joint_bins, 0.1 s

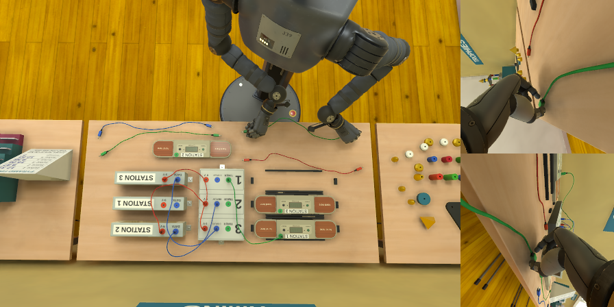R joints 2 4 -81 88 -53 -84 35, 290 36 14, 42 -56 -72, 80 60 0, 9, tips 15 30 124, 15 64 126, 6 43 74, -9 40 66, -22 39 59. L joints -49 25 -7 113 -36 -92 70, 59 443 15, -58 40 -71, -56 -83 0, 9, tips 15 -30 124, 15 -65 126, 6 -43 74, -10 -40 66, -22 -39 59. Torso joints 806. Base. Camera 588 113 1261, -13 -8 -99, -51 86 0

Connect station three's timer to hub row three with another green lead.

128 128 128 127 128 128 128 26 128 128 128 128 128 128 128 128 128 128 128 128 128 128 128 128 128 128 127 128 128 128 25 128 128 128 128 128 128 128 128 128 128 128 128 128 128 128 128 128 128 128
